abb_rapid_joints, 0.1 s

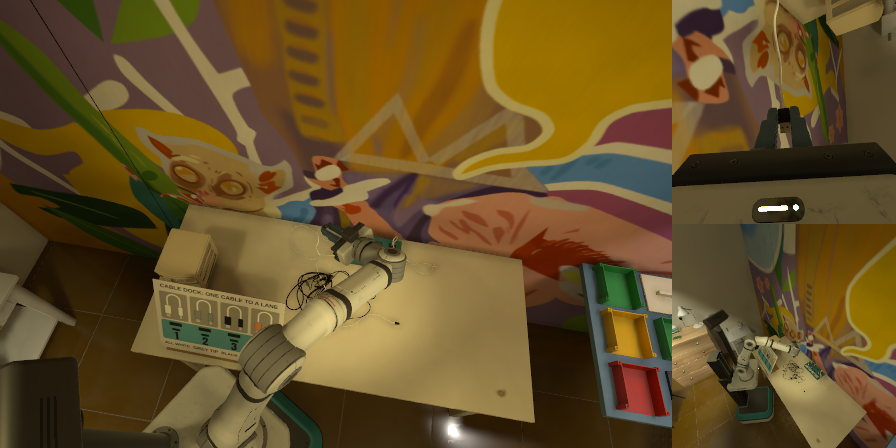R joints 8 21 95 67 82 -114, 603 129 1224, 9 91 -41, -100 10 0, 14. Torso joints 511. Base. Camera 173 -166 2194, 41 26 -87, 62 -78 6
MoveAbsJ [8.0,21.0,94.5,67.0,81.9,-114.4], vmax, fine, tool0;
g_MoveTo 14.3;
Set_torso [510.7];
Set_base [0.0,0.0,0.0];

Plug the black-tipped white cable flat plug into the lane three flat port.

MoveAbsJ [8.0,20.8,94.6,67.6,82.1,-114.3], vmax, fine, tool0;
g_MoveTo 0.1;
Set_base [0.1,0.0,0.0];
